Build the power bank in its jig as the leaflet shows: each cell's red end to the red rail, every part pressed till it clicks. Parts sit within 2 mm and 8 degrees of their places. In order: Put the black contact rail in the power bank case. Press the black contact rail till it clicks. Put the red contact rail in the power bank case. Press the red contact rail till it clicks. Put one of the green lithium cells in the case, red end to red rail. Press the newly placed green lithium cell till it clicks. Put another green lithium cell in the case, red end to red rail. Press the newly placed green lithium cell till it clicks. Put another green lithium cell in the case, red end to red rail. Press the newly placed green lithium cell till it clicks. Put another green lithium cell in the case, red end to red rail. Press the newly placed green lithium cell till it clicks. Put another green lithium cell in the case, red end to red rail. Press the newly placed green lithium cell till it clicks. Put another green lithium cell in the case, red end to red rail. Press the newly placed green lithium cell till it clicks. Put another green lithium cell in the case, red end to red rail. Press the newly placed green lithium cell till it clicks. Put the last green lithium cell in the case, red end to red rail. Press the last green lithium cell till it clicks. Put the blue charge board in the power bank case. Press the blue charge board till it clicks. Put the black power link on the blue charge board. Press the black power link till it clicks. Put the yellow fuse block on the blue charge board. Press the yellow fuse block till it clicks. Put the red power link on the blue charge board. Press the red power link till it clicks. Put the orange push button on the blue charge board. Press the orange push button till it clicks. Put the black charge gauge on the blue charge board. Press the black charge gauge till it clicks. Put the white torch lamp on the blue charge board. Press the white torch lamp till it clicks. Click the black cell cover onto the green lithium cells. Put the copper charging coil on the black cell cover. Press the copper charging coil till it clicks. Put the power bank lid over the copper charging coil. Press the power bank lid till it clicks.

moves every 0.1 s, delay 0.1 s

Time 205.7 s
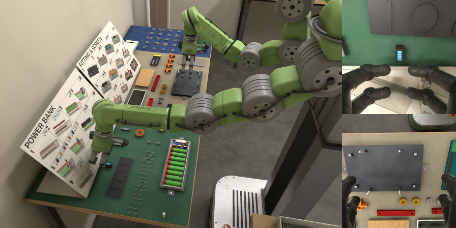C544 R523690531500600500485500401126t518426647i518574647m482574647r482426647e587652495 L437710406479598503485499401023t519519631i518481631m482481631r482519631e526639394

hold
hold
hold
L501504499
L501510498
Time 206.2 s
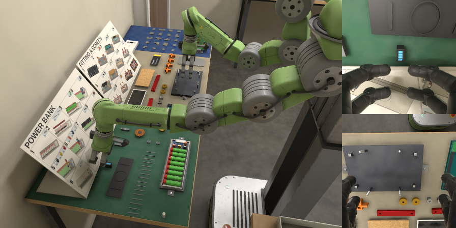C544 R523690531500600500485500401126t518426647i518574647m482574647r482426647e587652495 L437710407479598503485499401023t519519631i518481631m482481631r482519631e526639395

L502515498501500500500
L502517498
L502515499
L501509499
L502504500
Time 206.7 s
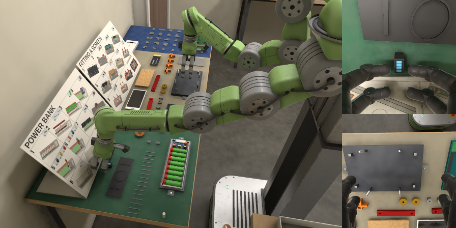C544 R523690531500600500485500401126t518426647i518574647m482574647r482426647e587652495 L437719406479598503485500401023t519519631i518481631m482481631r482519631e525637394

hold
hold
hold
Lt500496500i500503500m500503500r500497500
Lt500494500i500505500m500505500r500495500
Li500505500r500495500
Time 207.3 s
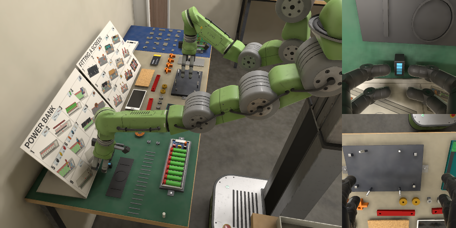C544 R523690531500600500485500401126t518426647i518574647m482574647r482426647e587652495 L437719406479598503485500401023t519519631i518481631m482481631r482519631e524637395

Lt500496500i500505500m500505500r500495500
Li500505500m500505500r500495500
Lt500497500i500505500m500505500r500495500
Lt500499500i500501500m500505500r500495500
Lt500502499m500505500r500495500
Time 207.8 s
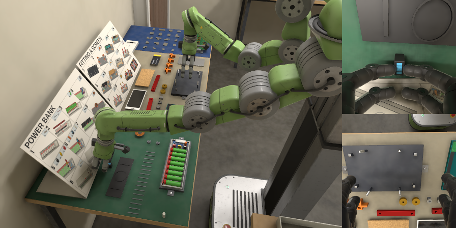C544 R523690531500600500485500401126t518426647i518574647m482574647r482426647e587652495 L437719406479598503485500401009t519513631i518488631m482489631r482511631e524637395

Lt500502499m500505500r500495500
Lt500498499i500503499m500501499r500499499
Lt500495498i500507497m500504497r500496497
hold
L502499499t500495498m500504497r500495497
Li500508496m500505497
Lt500494497i500509495r500495497
Lt500495498i500507496m500504498r500496498
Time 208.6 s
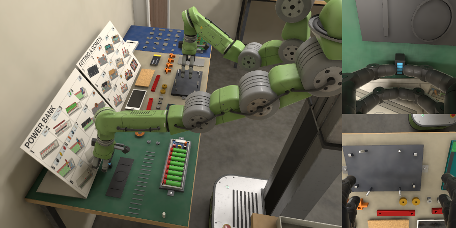C544 R523690531500600500485500401126t518426647i518574647m482574647r482426647e587652495 L437719406479598503485500401008t519512631i518488631m482494629r482506629e524637394

Lt500496498i500506497m500503499r500497499
hold
L501494499
L502488500r500497498
L503477500
L507470501i500507497
L522473507t500495497i500508496m500504497r500496497
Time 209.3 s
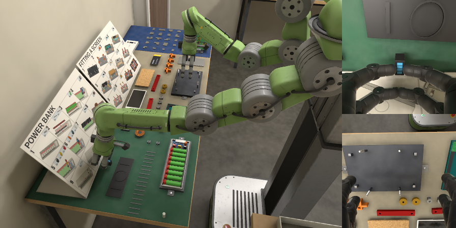C544 R523690531500600500485500401126t518426647i518574647m482574647r482426647e587652495 L437713406478598504485500401008t519512631i518488631m482494630r482506630e526640394

L538482514t500494497i500509495m500505497r500495497
L548491517t500493496i500510494m500506496r500494496
L549496518500501500500i500511494m500507496r500493496
L549500518t500492495i500512493m500508495r500492495
L548501517
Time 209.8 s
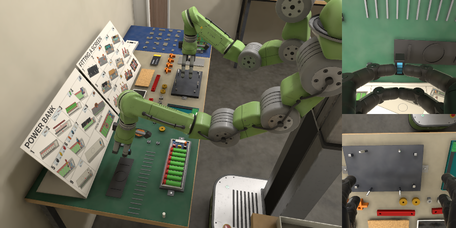C544 R523690531500600500485500401126t518426647i518574647m482574647r482426647e587652495 L458706414477597504484500401008t519512631i518488631m482494629r482506629e545655395

L549501517
L549500518500501499500
L549500518
L549500518
L549501518
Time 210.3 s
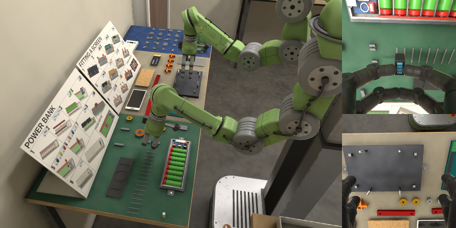C544 R523690531500600500485500401126t518426647i518574647m482574647r482426647e587652495 L484706424477597504484500401008t519512631i518488631m482494629r482506629e567664395

L548502517500501499500
L545506516
L539512514
L524516508
L509516503t500493496i500510494m500507497r500493497
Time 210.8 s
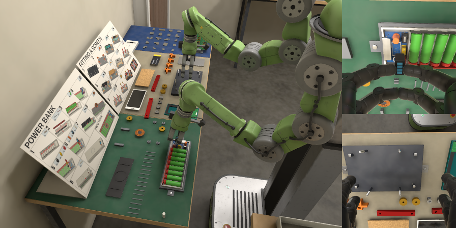C544 R523690531500600500485500401126t518426647i518574647m482574647r482426647e587652495 L507709432478597504483500401008t519512631i518488631m482494629r482506629e584668391

L501510500t500494496i500509495m500506497r500494497
Lt500496498i500506497m500502499r500497499
hold
hold
L502502500t500496497
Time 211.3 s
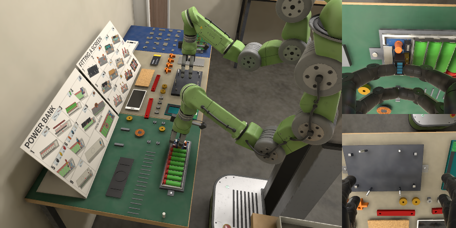C544 R523690531500600500485500401126t518426647i518574647m482574647r482426647e587652495 L508713433478598504483500401008t519512631i518488631m482493630r482506630e585669390

L501505501499500499500
L500507501
L500506500
L501503499
hold
